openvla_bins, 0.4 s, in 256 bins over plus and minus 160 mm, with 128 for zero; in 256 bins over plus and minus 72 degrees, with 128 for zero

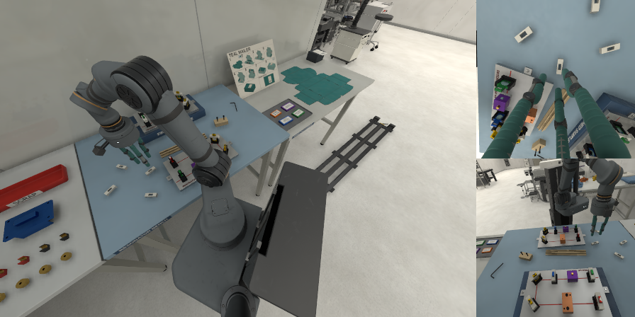R -407 6 687, 0 58 81, -97 19 -13, 41. Base. Camera 665, 0 -58 -81

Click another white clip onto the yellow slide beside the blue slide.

55 177 114 127 152 161 81 128 128 128
